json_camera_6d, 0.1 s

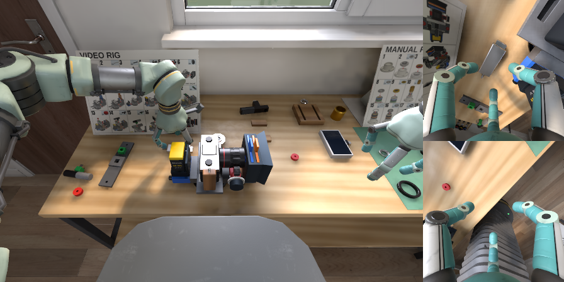R 394 52 450, 0 66 75, 18 74 -65, 78, tips 0 -47 147, 41 23 147, -41 24 146. L -121 0 657, -5 62 79, 83 46 -31, 62, tips 0 39 147, 34 -20 147, -33 -19 146. Base. Head -1 49. Camera 566, 0 -65 -76
{"right": {"position": [0.394, 0.052, 0.450], "rotation": [0.983, -0.139, 0.120, 0.184, 0.736, -0.651], "gripper": 0.078, "thumb": [0.000, -0.047, 0.147], "index": [0.041, 0.023, 0.147], "middle": [-0.041, 0.024, 0.146]}, "left": {"position": [-0.121, 0.000, 0.657], "rotation": [0.557, -0.637, 0.533, 0.829, 0.463, -0.313], "gripper": 0.062, "thumb": [0.000, 0.039, 0.147], "index": [0.034, -0.020, 0.147], "middle": [-0.033, -0.019, 0.146]}, "base": [0.000, 0.000, 0.000], "head": [-0.010, 0.853]}

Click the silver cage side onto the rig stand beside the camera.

{"right": {"position": [0.394, 0.052, 0.450], "rotation": [0.983, -0.139, 0.120, 0.184, 0.736, -0.652], "gripper": 0.078, "thumb": [0.000, -0.047, 0.147], "index": [0.041, 0.023, 0.147], "middle": [-0.041, 0.024, 0.147]}, "left": {"position": [-0.122, 0.000, 0.657], "rotation": [0.542, -0.650, 0.533, 0.840, 0.439, -0.319], "gripper": 0.059, "thumb": [0.000, 0.036, 0.147], "index": [0.031, -0.018, 0.147], "middle": [-0.031, -0.018, 0.147]}, "base": [0.000, 0.000, 0.000], "head": [-0.009, 0.853]}
